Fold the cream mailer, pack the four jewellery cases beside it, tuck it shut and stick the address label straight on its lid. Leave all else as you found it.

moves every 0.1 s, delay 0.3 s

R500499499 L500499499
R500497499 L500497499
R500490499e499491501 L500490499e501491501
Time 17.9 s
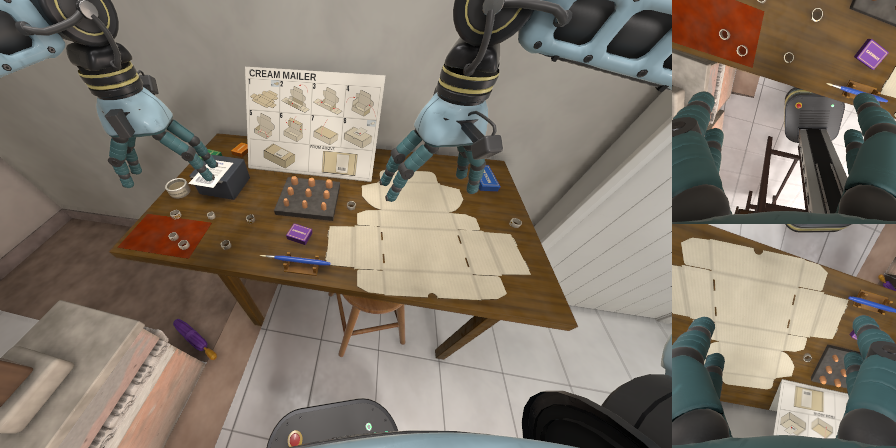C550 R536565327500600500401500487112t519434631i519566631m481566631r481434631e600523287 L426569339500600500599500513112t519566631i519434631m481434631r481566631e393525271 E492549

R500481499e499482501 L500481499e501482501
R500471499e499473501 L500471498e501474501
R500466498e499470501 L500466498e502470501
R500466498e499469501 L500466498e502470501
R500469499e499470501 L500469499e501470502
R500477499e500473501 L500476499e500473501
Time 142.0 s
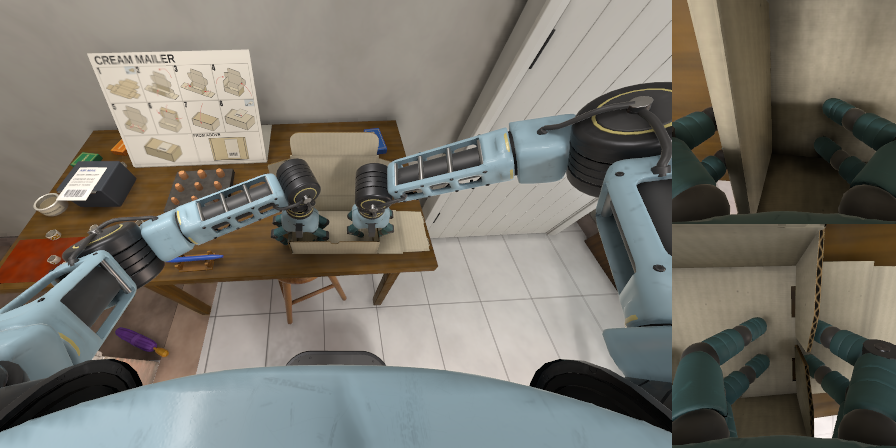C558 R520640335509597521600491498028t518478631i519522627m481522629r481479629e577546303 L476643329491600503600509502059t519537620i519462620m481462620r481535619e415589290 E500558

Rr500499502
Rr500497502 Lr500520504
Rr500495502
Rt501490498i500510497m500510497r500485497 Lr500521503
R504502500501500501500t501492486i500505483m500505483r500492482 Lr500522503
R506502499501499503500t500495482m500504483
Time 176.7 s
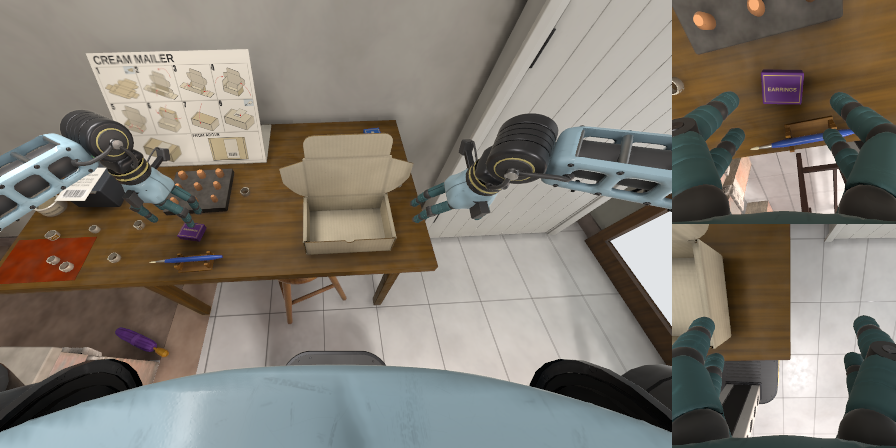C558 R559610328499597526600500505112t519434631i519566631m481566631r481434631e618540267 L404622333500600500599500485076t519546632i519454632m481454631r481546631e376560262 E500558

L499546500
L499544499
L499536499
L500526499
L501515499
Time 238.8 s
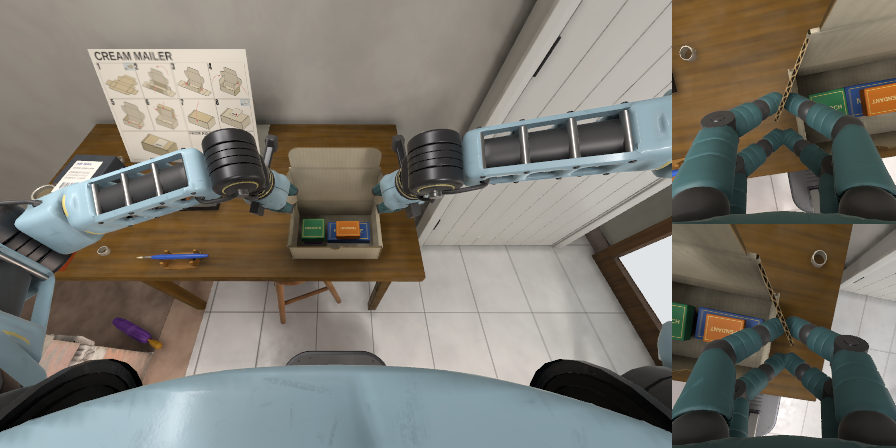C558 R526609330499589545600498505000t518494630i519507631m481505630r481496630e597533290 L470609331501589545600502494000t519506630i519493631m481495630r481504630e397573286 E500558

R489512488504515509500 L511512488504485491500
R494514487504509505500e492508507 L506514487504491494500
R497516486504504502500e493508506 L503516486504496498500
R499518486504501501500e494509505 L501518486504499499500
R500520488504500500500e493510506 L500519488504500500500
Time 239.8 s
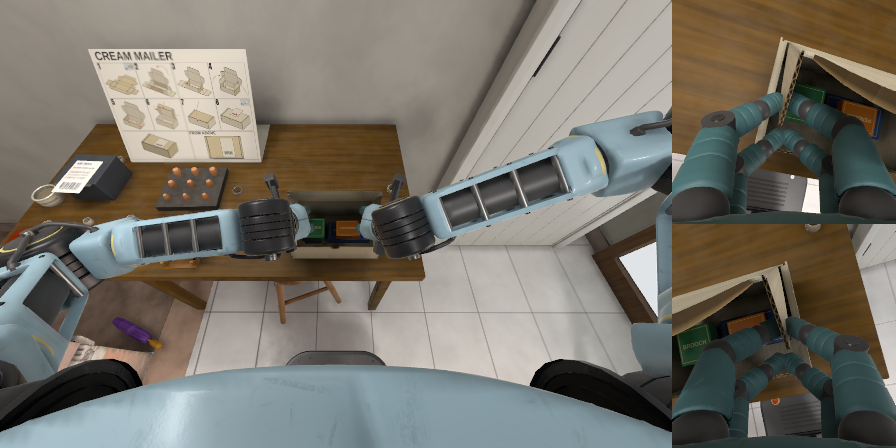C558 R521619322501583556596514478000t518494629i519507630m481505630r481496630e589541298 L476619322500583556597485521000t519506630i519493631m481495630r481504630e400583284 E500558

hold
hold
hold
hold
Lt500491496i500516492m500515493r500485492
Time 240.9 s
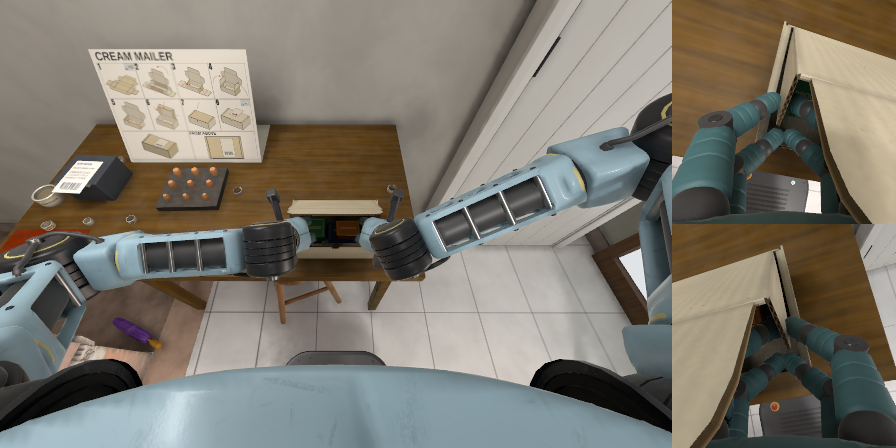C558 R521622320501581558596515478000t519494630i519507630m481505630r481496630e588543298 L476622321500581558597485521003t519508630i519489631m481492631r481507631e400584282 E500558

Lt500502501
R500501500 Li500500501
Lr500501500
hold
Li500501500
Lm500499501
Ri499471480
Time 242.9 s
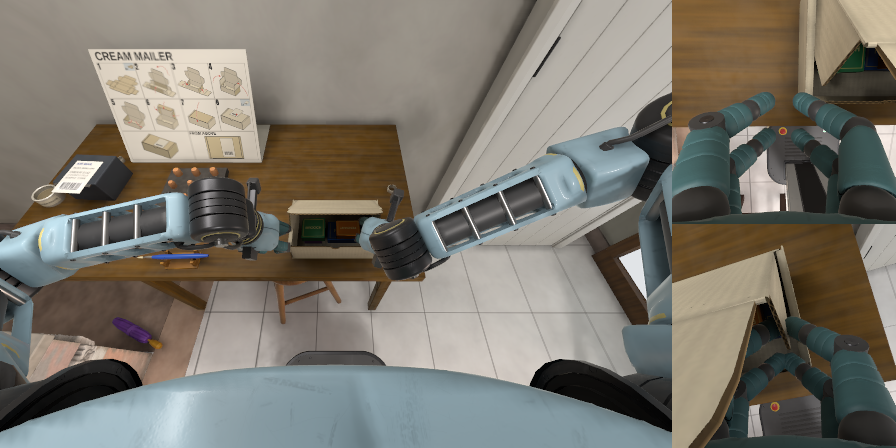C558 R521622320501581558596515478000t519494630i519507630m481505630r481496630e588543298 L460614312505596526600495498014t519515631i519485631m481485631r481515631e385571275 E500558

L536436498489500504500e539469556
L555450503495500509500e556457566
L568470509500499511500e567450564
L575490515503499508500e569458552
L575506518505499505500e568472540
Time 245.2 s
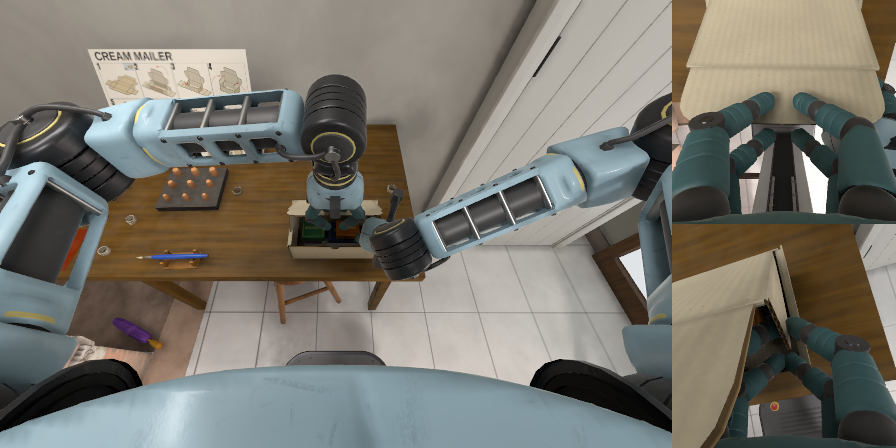C558 R521622320501581558596515478000t518493630i519509631m481507631r481494631e588543298 L498596314500599514600500500014t519515631i519485631m481485631r481515631e422551304 E500558

Rt500497501
Ri500501500
hold
Rm500502501
hold
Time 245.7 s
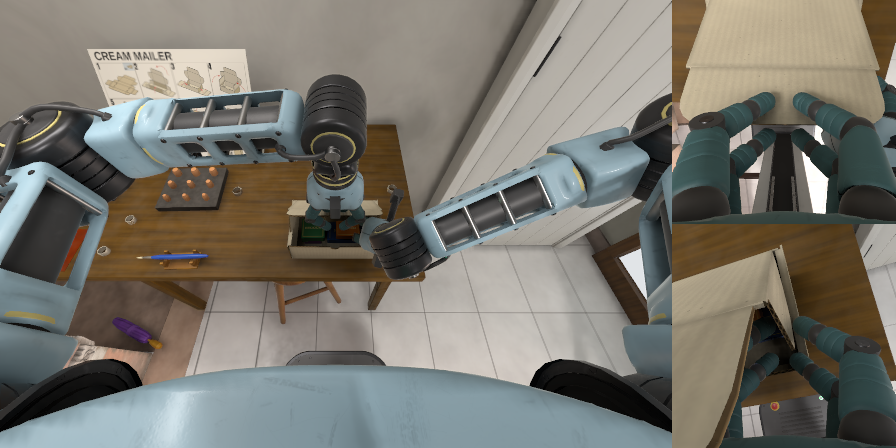C558 R521623320500582558596515478015t518485631i519516631m481514630r481486631e588543298 L498596314500599514600500500014t519515631i519485631m481485631r481515631e423551304 E500558

Rm500503501
Rm500503501 Li500500499
hold
R500499498500499499500
R500495490496493496500 Li500500501
R501491482491487493500m500504501 Li500500501
R504488476486482490500m500503501
R511487475483481490500m500500501
R527488483482485494500m500499500
R543491493481490500500m500498499
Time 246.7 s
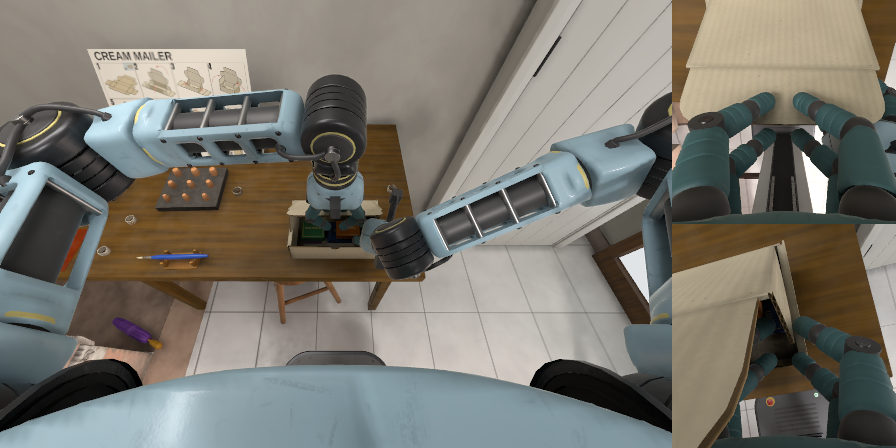C558 R521621317500584554598510485014t518485631i519515631m481516631r481486631e589540297 L498596314500599514600500500014t519515631i519485631m481485631r481515631e422551304 E500558

R551493505480493509500
R548495515480494518500e568518432 Li500499500
R534497527481494529500e554526438
R520499536483494537500
R510499544486494542500
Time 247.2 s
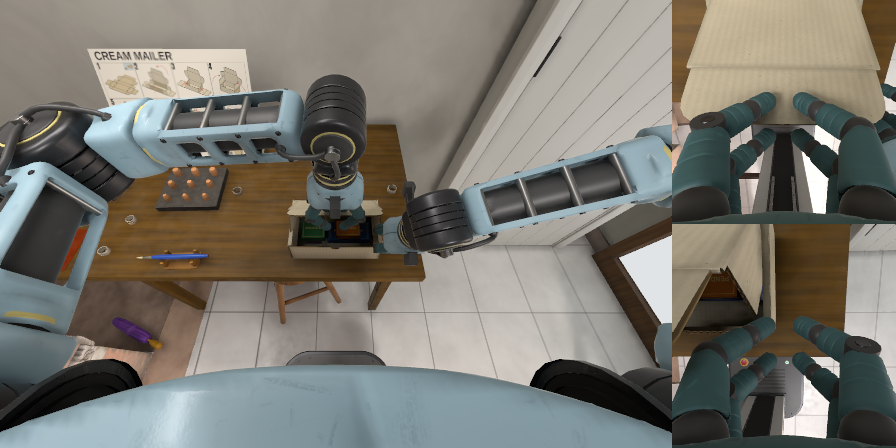C558 R535618314491596528600509501014t518485631i519515631m481515631r481486631e609538280 L498596314500599514600500500014t519515631i519485631m481485631r481515631e422551304 E500558

R503501547488495544500
R493508546490496542500
R482517540491497537500
R473526528494498526500
R470531515
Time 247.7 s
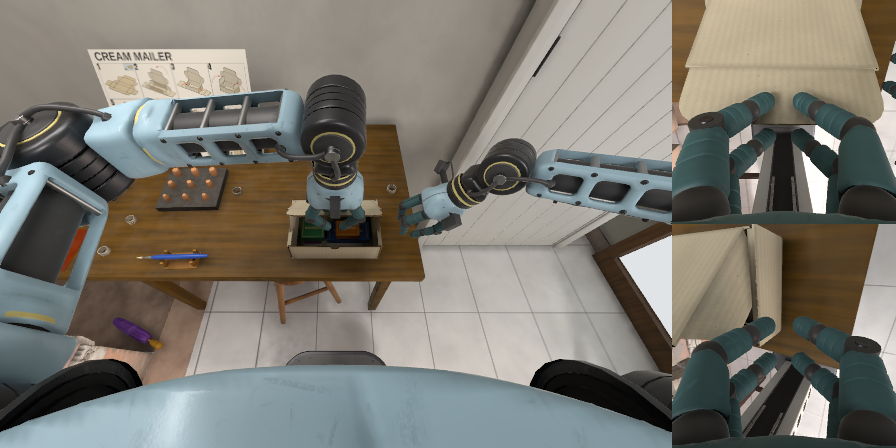C558 R539618326448585506585552502014t518485631i519515631m481515631r481485631e617548270 L498596314500599514600500500014t519515631i519485631m481485631r481515631e422551304 E500558

R475531504
R483526498
R491517497
hold
R497506498
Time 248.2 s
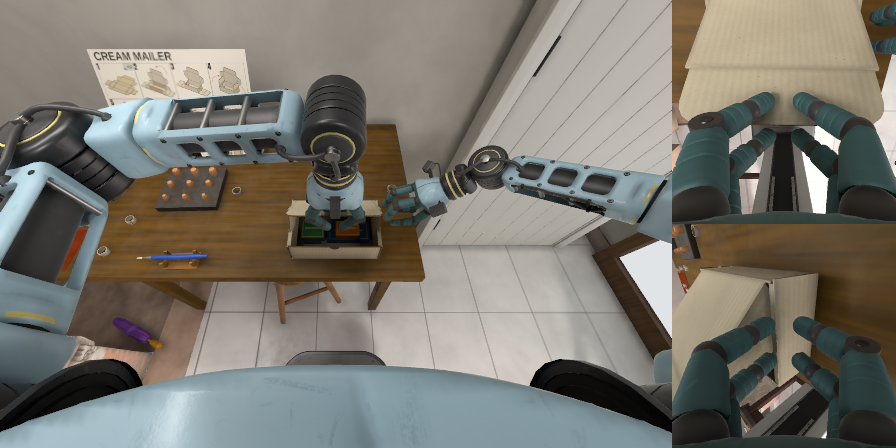C558 R531627335426567500567574499014t518485631i519515631m481515631r481485631e611558278 L498596314500599514600500500014t519515631i519485631m481485631r481515631e422551304 E500558

Rr500501500 L499500500
Rt500504499i500497499m500497499r500504499
Rt500507497i500492497m500492497r500509497
Rt500507498 L499501499i500501500
L500506494498500500500
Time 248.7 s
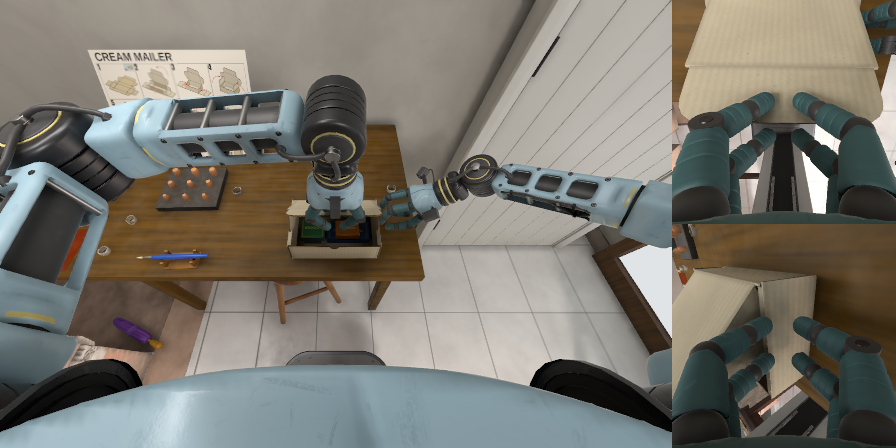C558 R530630336425566501566575500016t518483631i519515631m481515631r481483631e610559279 L498596314500599514600500500014t519515631i519485631m481485631r481515631e422551305 E500558

L503513487496500500500
Rr500507498 L506521481494500500500
L509526478494500500500
L510531478493500500500
L511534479493500500500t500501500
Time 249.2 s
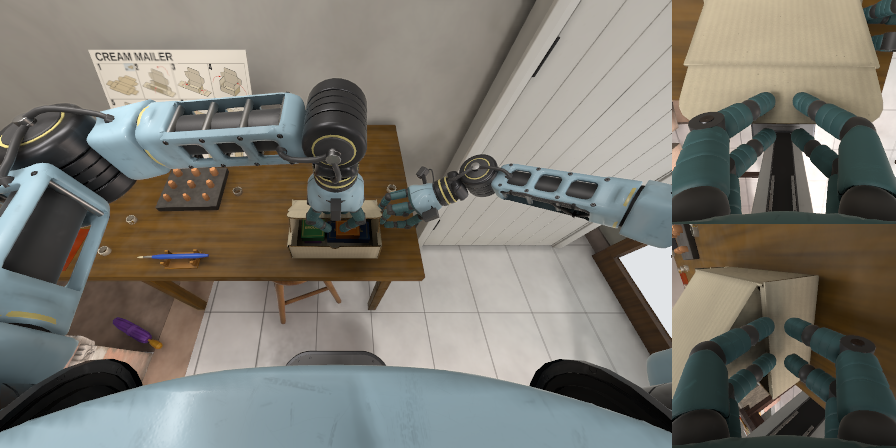C558 R530630336425566501566575500007t518485631i519508628m481507628r481485630e610559280 L499598312500599512600500500014t519515631i519485631m481485631r481515631e423553305 E500558

L512538481493500499500
L512539483494500499500
L510540486
L506539489497500500500
L503537492496500500500
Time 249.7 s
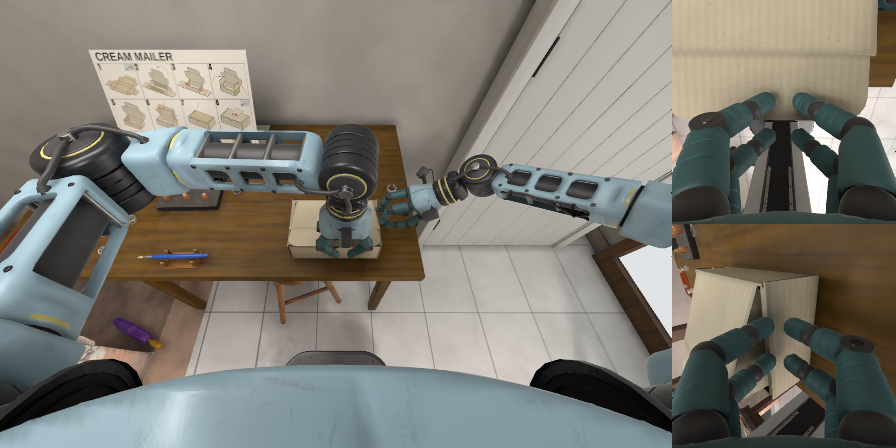C558 R529630336425566501566575500007t518485631i519508628m481507628r481485630e610559280 L503612304500600502600500500014t519515631i519485631m481485631r481515631e427560305 E500558

L501534493493500500500
L500529494491500499500
L499526495489500499500
L499524496488500499500i500499500
L499524497487500500500t499501500
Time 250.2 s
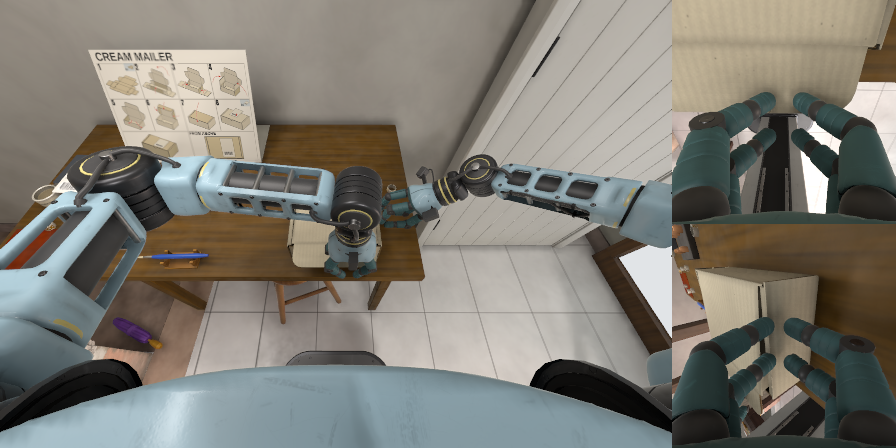C558 R529630336425566501566575500007t518485631i519508628m481507628r481485630e610559280 L505625300499600497600501500013t519515631i519485631m481485631r481515631e429567304 E500558

L499522500488500500500
L499519502491500500500
L498512505i500498501
L498505507499500500500t501501501
L498498510502500500500
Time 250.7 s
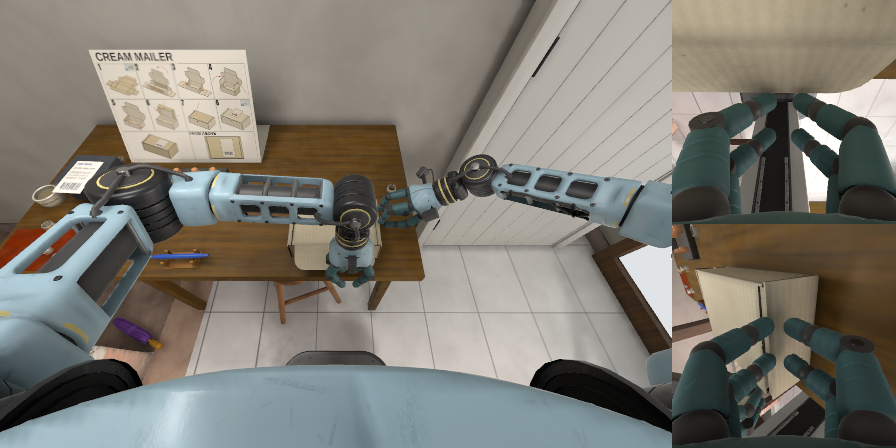C558 R529630336425566501566575500007t518485631i519508628m481507628r481485630e610559280 L505634299500598480600500500013t518515631i519486630m481485631r481515631e430573302 E500558

L499493513505500500500i500497501
L499489515507500500500
L499485515509500500500
R498505497 L499482515511499500500
L499480515513499500500i500501500
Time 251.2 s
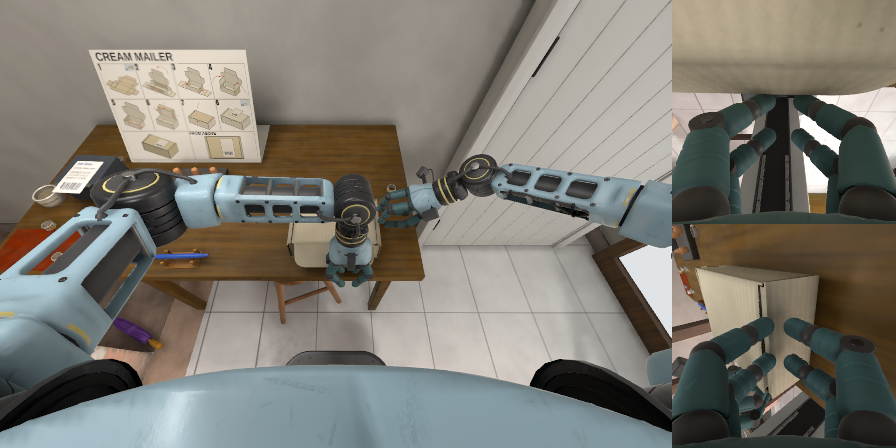C558 R529630336425566501566575500007t518485631i519508628m481507628r481485630e610559280 L505635301500598481600500500015t518515631i519484631m481485631r481515631e430572303 E500558

L499480514514499500500t501500500
L499481514516500500500
L499485513517500500500
L499490514519500500500
L499497514520500499500t502499499
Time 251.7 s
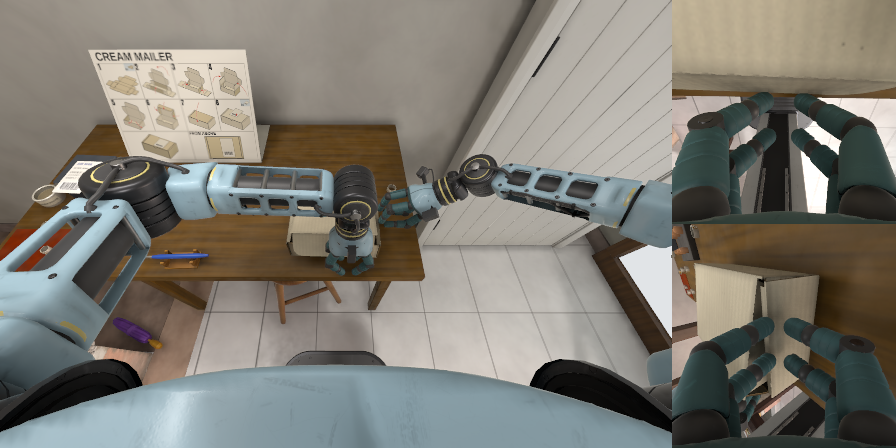C558 R529630336425566501566575500007t518485631i519508628m481507628r481485630e610559280 L505628307500600497600500500016t518516632i519484632m481485631r481515631e429567304 E500558

L499502514520500499500
L499507511518500500500
L499511508516499500500
L499514505513499500500t500499500
L499515504509500500500t500499500
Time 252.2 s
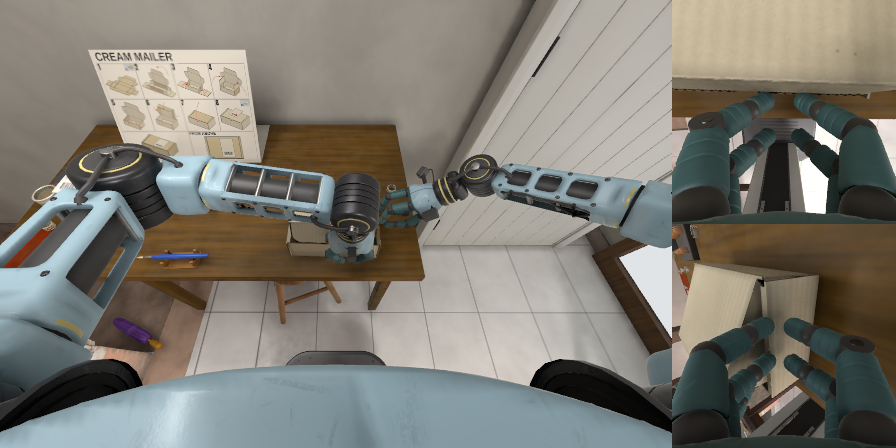C558 R529630336425566501566575500007t518485631i519508628m481507628r481485630e610559280 L505626311500598519600500499015t519516631i519484631m481485631r481515631e429564305 E500558

Rt500504499i500501501m500501501r500505499 L499515504505500500500m500501500r500499500
Rt500503499i500502501m500502501r500504499 Lt499497499i500506499m500507498r500494498
R498506499499499499500t500499501i500507503m500508503r500497502 Lt499494498i500511497m500511496r500489496
Rr500496502 Lt499491497i500516495m500515494r500486494
Li500517494m500512494r500488494
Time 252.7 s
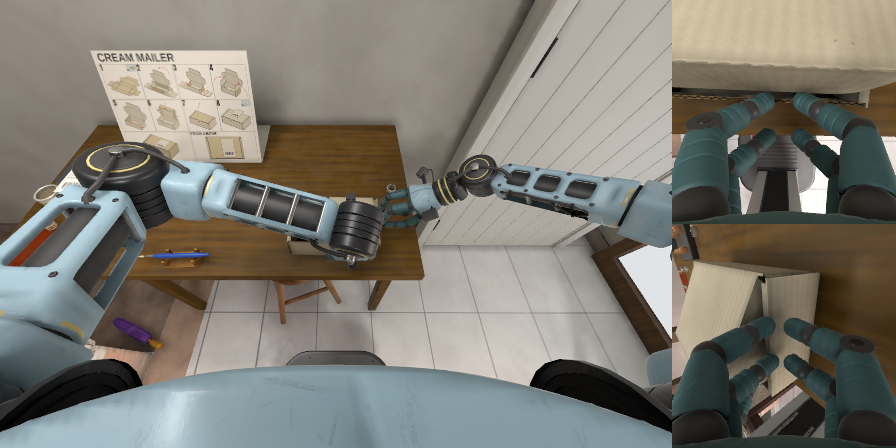C558 R530630337425566501566575500006t519485631i519508628m481508628r481488629e610560281 L506628313500594535600500500014t519515630i519484630m481485631r481514631e431564306 E500558

Rr500498501 Li500511497m500507497r500493497
Rt499503500 Lt500505504i500490504m500491503r500509503
R497500501500500500500t499505499r500501501 L497500501500500500500t500507505i500488505
Lt500508506r500508503
Rt500505498r500501500 Lt499508505i500489504
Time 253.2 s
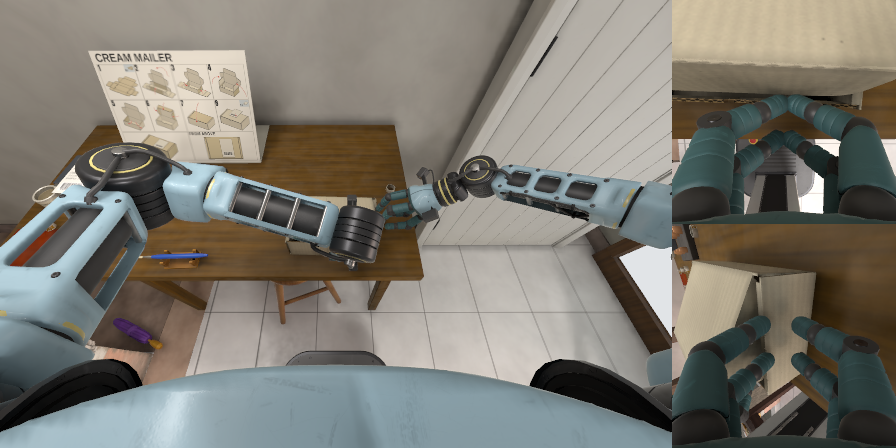C558 R529630336425566501566575500017t519481632i519514631m481515631r481483631e609560280 L506628313501593536600499499000t519509627i519496626m481493628r481507628e430564305 E500558

Rt500505498 Lt500508505i500490504
Lt500508503i500491503
L500504501t500509503
L498508502498499501500t500510503i500493502
L496512502497499501500
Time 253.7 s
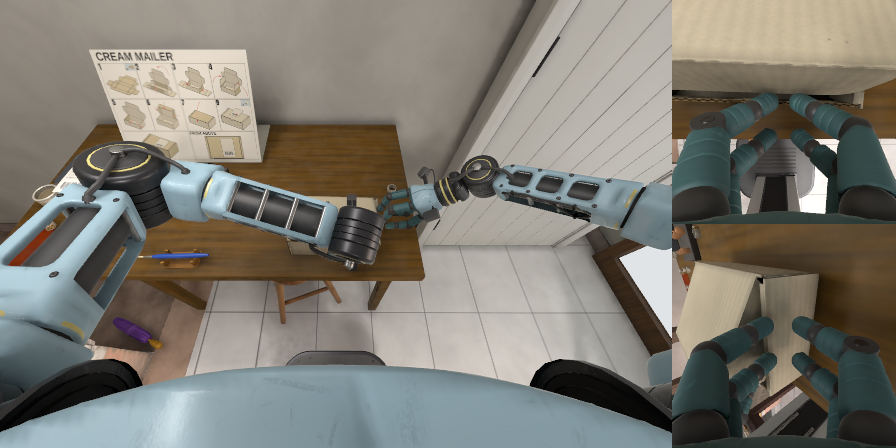C558 R530630336424565502565576500014t518484631i519514631m481515631r481486631e611560279 L506627313502593537600499499009t518512631i519486630m481485631r481514631e431564305 E500558

Rr500498500 L495514503t500511503i500492502
Rt501504499 Lt500511503i500492503
Rr500497501 Lt500512503
Li500491503
Li500490503
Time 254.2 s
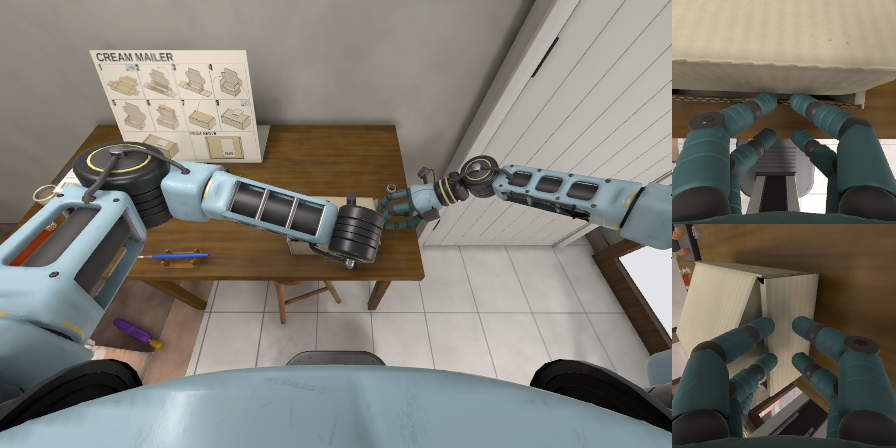C558 R530630337424565502565576500013t518485631i519514631m481515631r481486631e610560280 L506627313502593537600499499010t518513631i519487630m481485631r481515631e431564306 E500558

Lt501511504i500489504
Rt500501500i500503500m500502500r500495501 Lt501512504i500488504
R498493501499501499500 L497512503
R498480501499502498500t500500499r500495501 L497510503i500487504
R499461503499503498500t500499500r500497500 L497508503
R500445504499502498500t500497500r500501499 L497506502t500512504i500486504
R488445506500502492500 Li500485505
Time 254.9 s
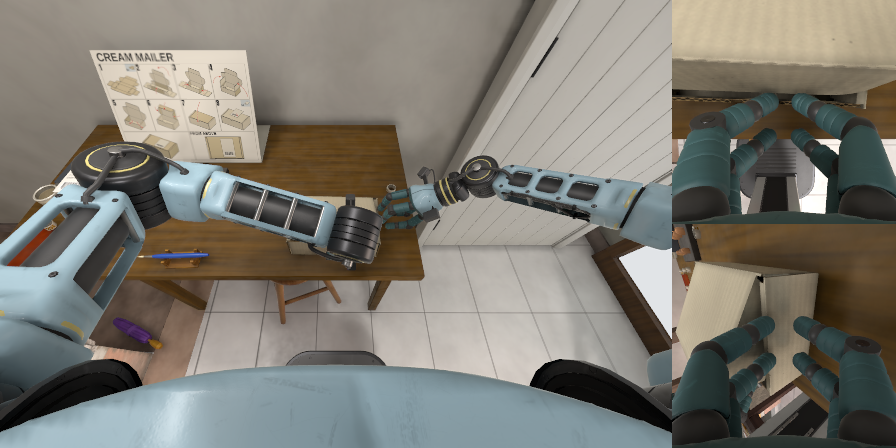C558 R530629337425566502566575499015t519486631i519517631m481516631r481482632e611559280 L506627313502593537600499499010t519514630i519488630m481485631r481515631e430564306 E500558

R469454509501502482500e482458522 L498506502t500512504
R455472508503503475500r500501500
R451488506504504473500
R462501500504503479500 Li500487503
R477507495
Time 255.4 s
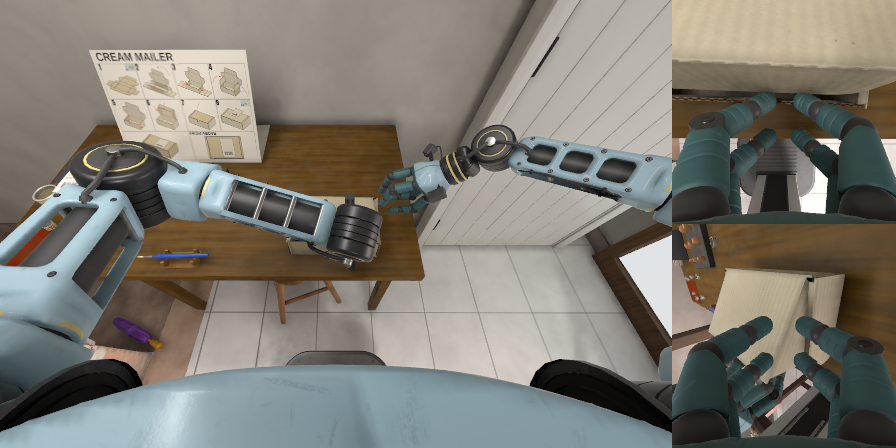C558 R525611338432573504573568497018t519483631i519517631m481517631r481482631e608546283 L505627313501593536600499499014t518515632i519485631m481485631r481515631e430564305 E500558

R490511492 Lt501510502
R497512491 L500507502498499501500
R499513491 Lt501509502
R499513492 Li500489503
R498513492m500502501 Lt501500500i500490503
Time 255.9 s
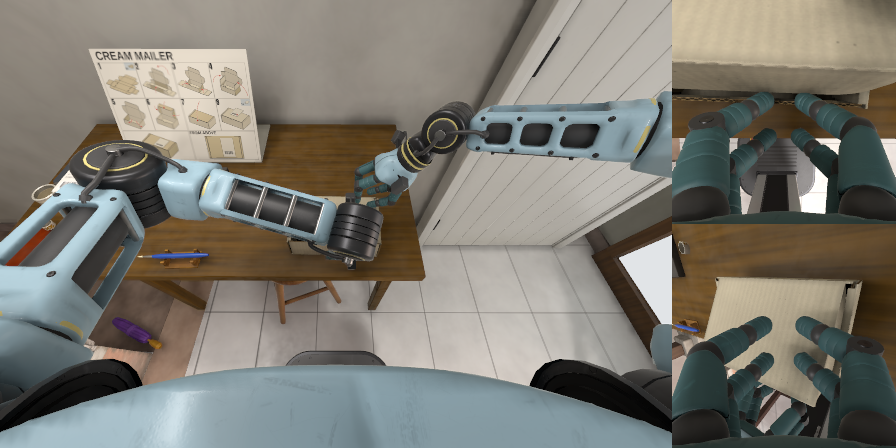C558 R515611338450586509586550497018t519483631i519517631m481517631r481483631e600538290 L506627313501593536600499499018t518517632i519484632m481485631r481515631e431564305 E500558

R498513493 Lt501498499i500491503
R498510495m500504502 Lt501496498i500492503
Lt501494498i500493503
Rm500505502 Lt501494498
Lt501494498i500494503
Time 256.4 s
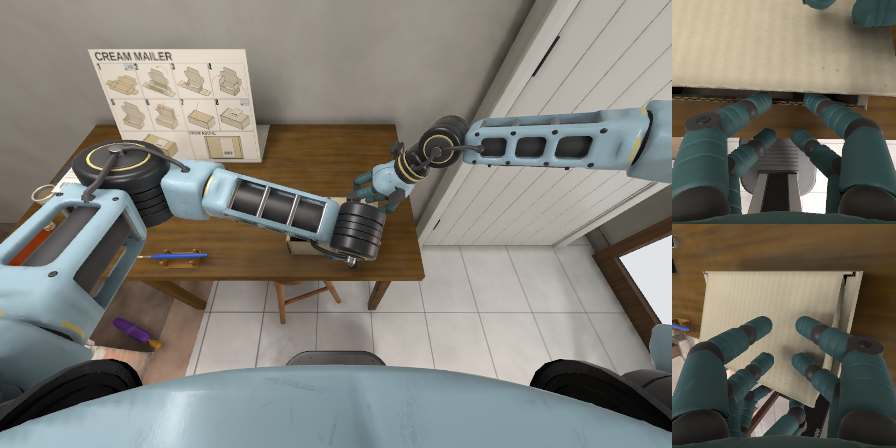C558 R514616335450586509586550497018t519483631i519517631m481515630r481483631e600539290 L505627313499594535600501500025t519523633i519482631m481485631r481515631e431564305 E500558

Rm500506502 Lt501494498
Lt501494499i500495503
Rm500507502
L498503501t500495499i500496503
L498497499498500499500
